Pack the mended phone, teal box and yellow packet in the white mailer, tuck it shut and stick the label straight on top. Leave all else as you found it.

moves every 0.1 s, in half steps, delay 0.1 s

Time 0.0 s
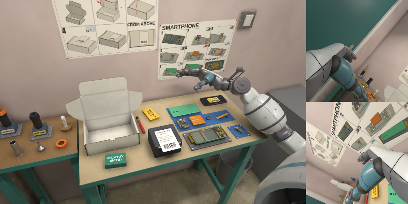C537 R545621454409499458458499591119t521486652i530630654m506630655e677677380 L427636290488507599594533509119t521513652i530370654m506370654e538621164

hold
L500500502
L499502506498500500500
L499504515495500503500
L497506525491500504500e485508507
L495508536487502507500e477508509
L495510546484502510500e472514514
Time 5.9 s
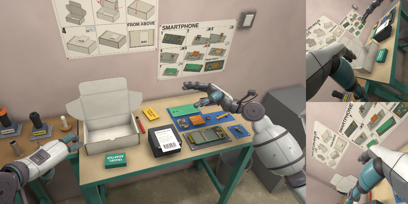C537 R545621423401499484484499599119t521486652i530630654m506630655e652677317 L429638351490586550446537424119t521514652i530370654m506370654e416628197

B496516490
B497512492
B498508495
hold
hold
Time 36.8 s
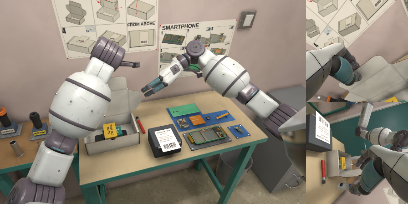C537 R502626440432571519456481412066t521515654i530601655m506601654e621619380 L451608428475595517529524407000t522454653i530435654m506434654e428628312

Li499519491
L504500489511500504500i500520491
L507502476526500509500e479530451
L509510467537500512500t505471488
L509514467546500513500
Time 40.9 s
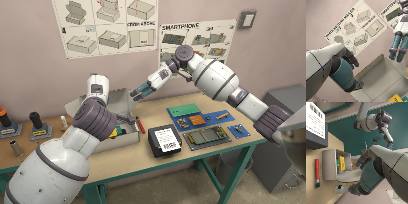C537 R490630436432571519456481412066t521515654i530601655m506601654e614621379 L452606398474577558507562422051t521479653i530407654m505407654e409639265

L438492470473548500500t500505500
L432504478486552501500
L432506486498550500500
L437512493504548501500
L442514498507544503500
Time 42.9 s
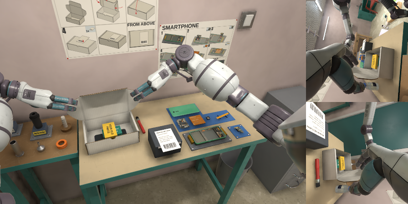C537 R490630437432571519456481412066t521515654i530601655m506601654e614621379 L414627411546569557412524541066t521485653i529399654m505399654e408614295

Le504492511
hold
hold
hold
hold
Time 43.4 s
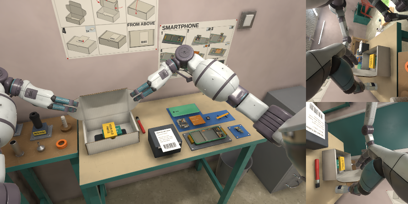C537 R490630436432571519456481412066t521515654i530601655m506601654e614621379 L414629413546570554414519548066t521485653i529399654m505399654e410611300

L500504502
hold
L500502502
hold
hold
R484512499 L515512503500498500500
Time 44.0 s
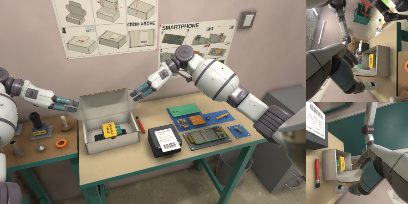C537 R490630436432571519456481412066t521515654i530601655m506601654e614621379 L414629413546571554414519548066t521485653i529399654m505399654e410611301

R469526500500498500500 L530524508
R461532500500496500500e465500501 L537532511500498500500
R464528502t500502500i500498500m500498500e470498502 L533528509500496500500t500496500i500502500m500501500
R478518501500506500500t500505500i500495500m500495500 L522516506500490500500t500493500i500505500m500505500
R491508498500514500500 L508506500500486500500
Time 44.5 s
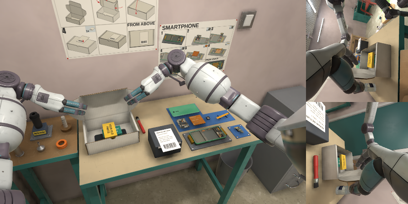C537 R482636436431571518457481412064t521516654i530600655m506601655e607622379 L422636415544571555413519545064t521484653i529400654m505399654e411616299

R500498500500518500500t500505500i500495500m500495500 L502498500502484500500t500495500i500505500m500505500
R500498502500518500500t500504500i500495500m500495500 L500500502502482500500t500497500i500504500m500505500
R500502502500518500500t500504500i500495500m500495500 L499502504500482500500t500497500i500505500m500505500
R500504502500518500500t500504500i500495500m500495500 L498502502500482498500t500497500i500504500m500504500
R502502500500516500500t500504500i500495500m500495500 L497502497502482498500t500497500i501504500m500504500
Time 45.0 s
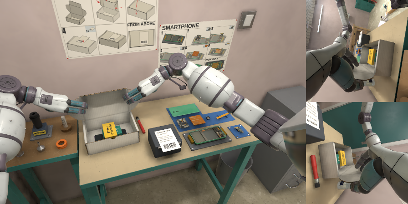C537 R482637437436571529443481420049t521522654i530592655m506592654e611625378 L422636416534571561407519530049t521477653i529408654m505407654e409621292

R505500495500516502500t500505500i500495500m500499500 L498502492502482500500t500501500i501504500m500499500
R507502492500518502500t500499500i500495500 L500500490502484500500i500504500m500499500e485510458
R506502491500518500500i500495500m500501500 L502500489500484500500i500504500
R504502491500518500500i500495500 L502500489500482500500i500504500
R504502491500518500500i500495500 L504502489502482500500i500504500
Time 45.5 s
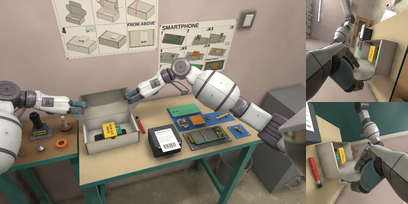C537 R483637436441571539431481430045t520523654i530585655m506592655e618628376 L421636415524571566403519514047t521478653i530414654m506407654e406624282

R504504489500518500500i500495500e529502494 L503502487502482498500i500504500
R503502487500518500500i500495500 L505500487500482498500t501500500i500504500
R503502485500518500500i500494500 L509500486500482500500i500504500
R500502480500518500500i500494500 L513500485502484500500i500504500
R497500478500518500500i500494500 L517500484502484500500i500504500
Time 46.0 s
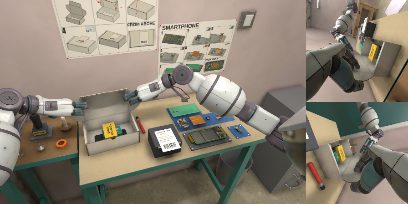C537 R484638433449571548420482442042t520522654i530577655m506592655e625629374 L422637411512571569402519498046t520480653i530420654m506407654e404627271

R492500473500518502500i500494500 L521500485500482500500i500504500
R486500472500518502500i500494500 L528500486500482500500i500504500
R481502469500518500500i500494500 L534500487502482498500i500504500
R471500467500518500500i500494500 L543500491502482498500i500504500
R460500468500516500500t502516498i500493497m500496499 L548500496502484500500i500504500e493498479
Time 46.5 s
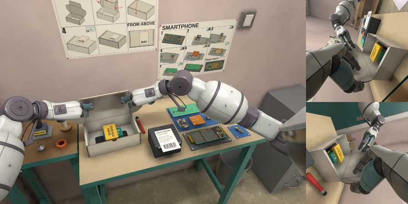C537 R482638426457571556412481457040t520520654i530568655m506592655e628631372 L428637408500571570404519481045t521482653i530426654m506408654e402629261

R466502476500514500500t503529494i499487493m500492497 L539502502500488500500i500504500
R479502490500510500500t504537490i499483490m500489496 L521502504500490500500i500504500
R491498498500506502500i499488494m500492498 Li500505500
Rt502522493i500488496m500492499 Li500505500
Ri500487495 L502500500i500505500
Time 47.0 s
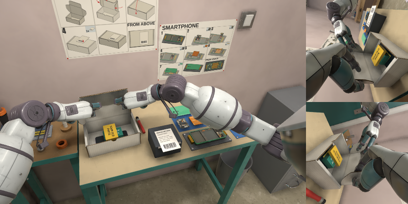C537 R477637423462570560408481465009t522540650i528558650m506581651e622635371 L435637408493571570406519472042t521482653i530432655m506408654e401628257

Rt502523493i501484494m500494499 Lt501485498i500506497m500503499
Rt503525492i501482493m500494500 Lt502472495i499512494m500507498
Rt502526491 Lt503463491i499516491m501511497
R498500498t502528490i498482491m500495499 Lt502472493i499512494
Rt503530490m500495499 Lt501478493i500512495m500509498
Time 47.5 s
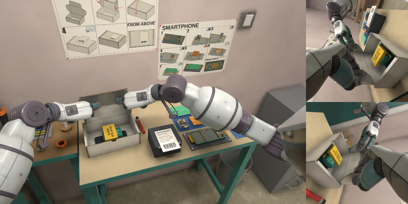C537 R477637423462570560408480466004t522539652i530556653m506573651e622636371 L435637408494571570406519473015t523463651i529443650m506414652e401628257

Lt501484496i500510497m500504500
Rm500498500 L503498497t500495499i501504499m500499501
L505498493t499504502i503490504m500494504
L503500493m500498503
Rt503527489i498480489 Lm500501502
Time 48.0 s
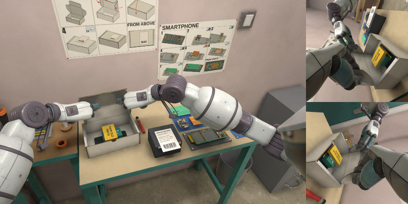C537 R477637423462570560408480466001t522541652i530557653m506568650e622636371 L435637407494571570406519472017t522466652i529439653m506417653e401628257

Lm500504500
Lm500505500
Lm500505500
Lm500505500
Lm500505500
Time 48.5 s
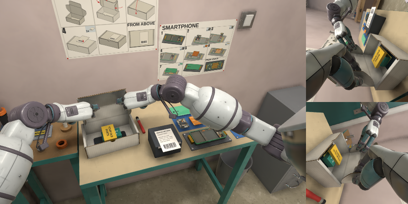C537 R477637423462570560408480466001t522541652i530557653m506568650e622636371 L435637407494571570406519473020t522468653i530433655m506423654e400628256

Lm500505500
Lm500505500
Lm500505500
Lm500505500
Lm500505500
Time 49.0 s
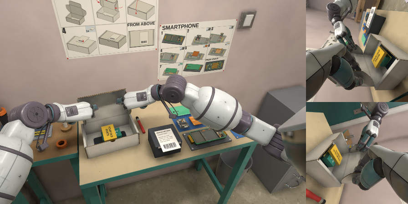C537 R477637422462570560408480466001t522541652i530557653m506568650e622636371 L435637407494571570406519473016t522468653i530433655m506431655e400628256

Lt500492499i500504499m500501499
Lt501480495i500512495m500503497
Rt504526490i498479489 Lt503469491i499519492m500506496
Lt503469489i499517492m500508496
Lt503471489i499517492m500507497
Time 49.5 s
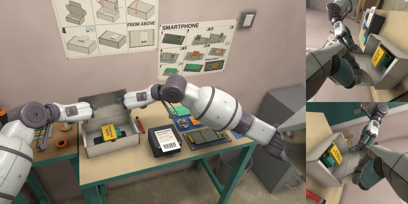C537 R476637423462570560408480466001t522541652i530557653m506568650e622636371 L435637407494571570406519473003t522461652i530439653m506436652e400628256

Lt503472490i500519492m500505499
Lt504471489i500520491
hold
Li499518491
hold
R499500496 L505500497502502500500
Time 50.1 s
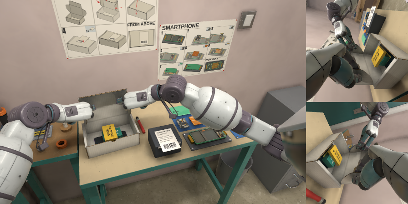C537 R477637423462570560408480466001t523541652i530557653m506568650e622636370 L435637407493571570406519472000t521460652i530441653m506441651e400628256

R503504483506498501500 L507502484509502502500
R507510468515498503500t504527490i498478488 L509508467515500505500
R513518448526498509500 L516516450524500509500e488492415
R517524435535500511500 L523520436532500514500e488488394
R520528432539500512500 L526524431536498517500
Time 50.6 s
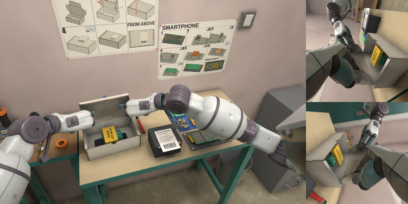C537 R479640415459560569409481463001t522541652i529557653m506568650e627641366 L436639399489560579405517474000t521460652i529441653m506441651e399628246

R521532436540500514500 L527530437539496518500
R520536442540500514500e542568418 L529532443539496518500i500517492m501504498
R518540449542498514500e543558421 L526536448539496520500
R517542455543494511500e541550424 L521538455540492524500
R518536470536490505500e539524451 L511530467529490522500
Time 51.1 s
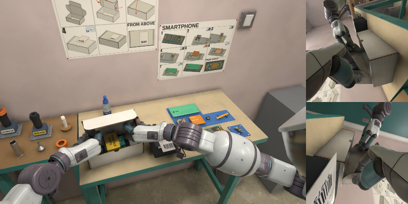C537 R484646400453526584412484455001t522541652i529557653m506568650e638658346 L442646384477528593404509474000t521460652i528441653m507441651e402629220

R516522488525490501500e538492488 L502518481516490519500
R510512500514492499500e526482507 L498508492506494511500
R505510503 L498504498503496503500
Rt505526491i499477488
hold
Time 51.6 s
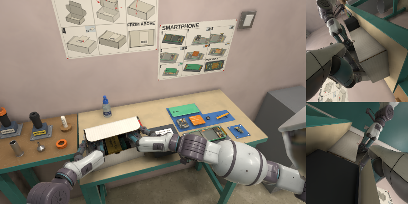C537 R487649397447512584415491448001t522541652i529557653m506568650e646659341 L442649380469514594405502469000t521459652i528442653m507441651e408637211

hold
hold
Lm500505497
L500498500
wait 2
Rt505522492i499480489
R502506502t502509497i500491496
R502506500t500499500i500501500
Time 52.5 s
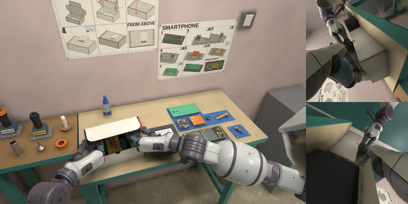C537 R487649397447512584415491448001t522541652i529557653m506568650e646659341 L442649380469514594405502469000t521459652i528443653m506441651e409638211

R503504497m500501500
R509502484m500502500
R516498468500500498500t501500500i499500500
R522488442495494497500t500498500i500502500m500503500
R525476423489488494500t500494500i500508500m500507501
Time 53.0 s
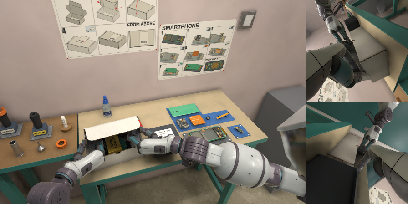C537 R488649395447512584415491448005t522539653i529560654m506569650e648660339 L442649380469514594405502469000t521459652i528443653m506441651e409638211

R516464421478478490500t500491500i500518502m500513503e541436549
R503456430466468487500t500490500i500518501m500516503e527410580
R495450440456470485500t500490501i500518501m500516503e508410584
R491444449448484487500t500491501i501518500m500515502
R487440460442500486500t500490500i501517500m500513501 Li500514493m500506496
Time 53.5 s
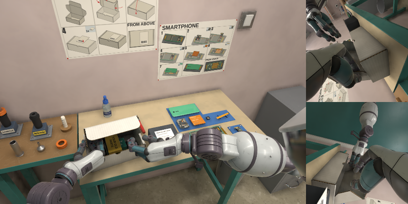C537 R491640374434535567426484435035t522527653i529578655m506587653e656645351 L442648380469514594405502468000t521459652i528443653m506441651e409638211

R486438470437514485500t500489500i501515500m500513500
R484440483435524485500t500488500i500512500m500512500
R482446492438534487500t500488500i500512500m500512500 Li498513494m501505497
R478452503440540488500t500490500i500511500m500510500 L500502500
R474460512443546490500m500506500
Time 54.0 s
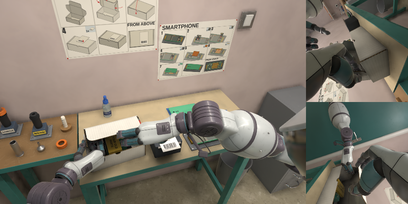C537 R489626366449574544415463463072t522511654i530602655m506607655e638644360 L442648380469514594405502468000t521459652i530443653m505441651e409638211

R470470521445548491500t500498500m500501500 Li503516492
R465476528447552493500t500501500
R462482535449554492500m500497500
R462488541452556494500
R459492546454558494500e413482514
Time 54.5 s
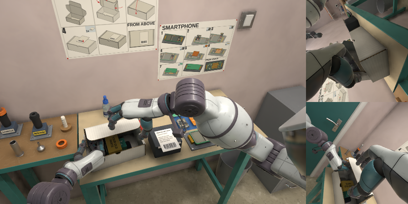C537 R481619371470594516409467524083t522506654i530609655m506611655e610647364 L442649380469514594405502468000t521459652i528442653m506440651e409638211

R457496550456560493500e428464526
R458498552458560493500e452432545
R458502552458560493500e467416554
R460502553460558494500e472412551
R463506549462556496500e477416544
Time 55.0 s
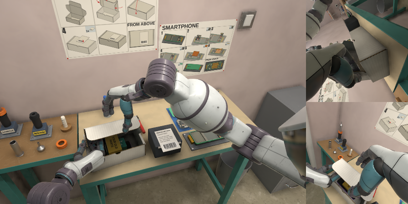C537 R470619382477597488436495577082t522507654i530609655m506609655e593634372 L442648380469514594405502468000t521459652i528442653m506440651e409638211

R469514539469546496500e489428535
R483532524481528498500e502464518
R493544514492512500500e509500502 Li501515493m501507496
R499542504498504500500
R500528502
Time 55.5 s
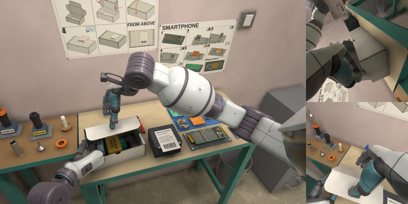C537 R464625390474593473466518592082t522507654i530609655m506609655e590621379 L442649380469514594405502468000t521459652i528442653m506440651e409638211

R500512500
hold
hold
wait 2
R500500498
Rt499501499
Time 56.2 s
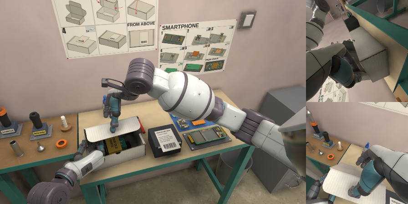C537 R464629390473593473466517592082t522507654i530609655m506609655e591623378 L442649380469514594405502468000t521459652i528442653m506440651e409638211

hold
hold
hold
Lt503477493i501512494m500506497
Rt500500501 L502500498t501491498i500505498m500502499
Lt500501500i499500500m500499500
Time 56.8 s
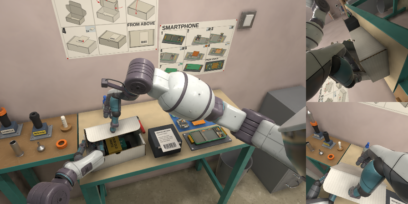C537 R464629390473593473466517593081t521507653i530609655m506609655e591623378 L442648380469514594405502468000t521459653i531442653m506440651e409638211

L503500495i497499500
L506498482i499499500m500499500
Rt500501500 L513494465t500500499i500499500m500499500
L520488441498500498500t500501500i500497500m500497500
L521482424493496495500t500505500i500490500m500491501
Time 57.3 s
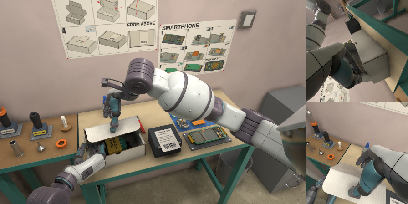C537 R464629390473592473466518592082t521506653i530609655m506609655e591623378 L444648375469514594405502469002t521462652i528440653m506438651e410637207

L503472426480488482500t501509500i500483500m500484502
Rt500501500 L476462438466478466500t501510500i501480501m500484502
Rt500501500 L450458459464476455500t501510500i501482501m500483502
L437458485468480447500t500510500i501485501m500485501
L428458515481490439500t500510501i501488501m500487501e472488533
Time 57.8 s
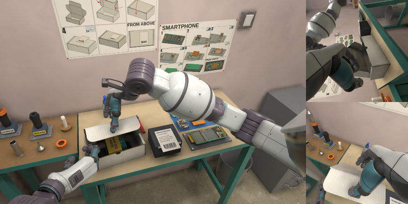C537 R464628390473592473466517593081t522507653i530609655m506609655e591623378 L439640358465544583413518454036t522473653i529417654m506417654e423647194

L421458541494500434500t500506501e472494549
L424466565501508436500t500502500e481514574
L435478581505512446500t500499500
L456496591501516459500t500498500
L476510597498518472500t500497500
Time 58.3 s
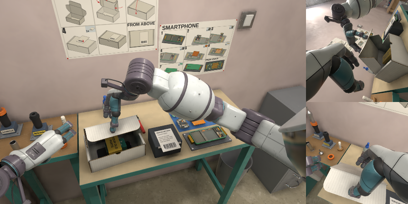C537 R464628390474593473466517593081t521507653i530609655m506609655e591623378 L423633372499559581432559456052t521480653i530407655m506407654e417648211

L493522602494522483500
L505532601490524492500
L513536599485524499500
L520540596480526504500e498482635
L530542586471526510500e495466632
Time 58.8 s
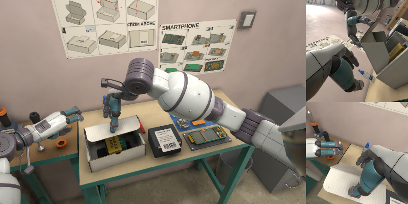C537 R464629390474593473466517593081t521507653i530609655m506609655e591623378 L424640399524565572430563466050t522478653i530407655m506407654e416651246

L544546570461526519500e485446622
R500500500 L552546554457526528500e483436610
L561548538453524530500
Rt500500499 L565544527461518527500
L569538518477510517500
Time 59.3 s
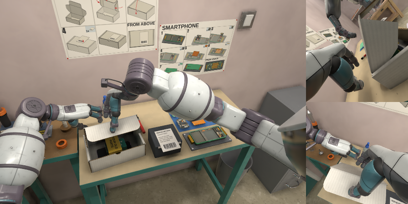C537 R464629390474593473466517593081t521508653i530609655m506609655e591623378 L438654414522590538412535468050t522477653i530407655m506407654e414639279

L563530509490504508500
L540516496
L518504488
Rt499500501 L506500491
hold
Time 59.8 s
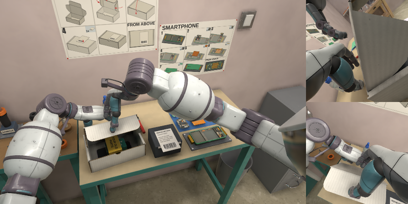C537 R464628390473593473466517592081t522507652i530609655m506609655e591623378 L449660414517594530409527468050t522477653i530407655m506407654e416638285

hold
hold
hold
R504504499504496501500i500499500m500499500
R506508499509494502500t500504500i500496500m500495500
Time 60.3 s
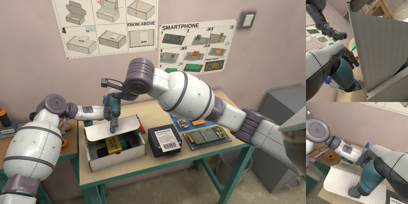C537 R464628390473593473466517593082t521507653i530609655m506609655e591623378 L449660414518594530409528468050t522477653i530407655m506407654e416639284

R507512496511496504500
R507514492511498506500t500504500i500496500m500495500
R504516491511500506500t499504500i500496500m500495500
R504516491511500506500t499504500i500495500m500495500
R502516491511500506500t499499500i500495500m500495500
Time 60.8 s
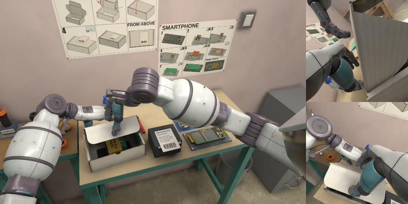C537 R465631389470594482463506593071t522511653i530603655m506602655e596626377 L449660414518594530409528468050t522477653i530407655m506407654e416639284

R503518493513500503500i500495500m500495500
R503518493513500503500i500495500m500495500
R503516493513500505500i500495500m500495500
R503516493516500507500i500495500m500495500
R503516495520500508500t499504500i500498500m500499500e523514493
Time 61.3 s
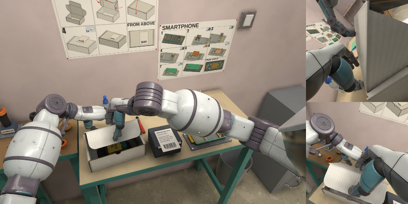C537 R466635387466594493463494593065t522509653i530596655m506595655e600629375 L449660414518594530409528468050t522477653i530407655m506407654e416639284

R501518496522502510500t499507500i500498500e525516491
R502520498525502511500t499509499i500497499m500499499
R502516498525500511500t499508499i500496499m500497499
R500516498522500510500t499506500
R500514500518500506500
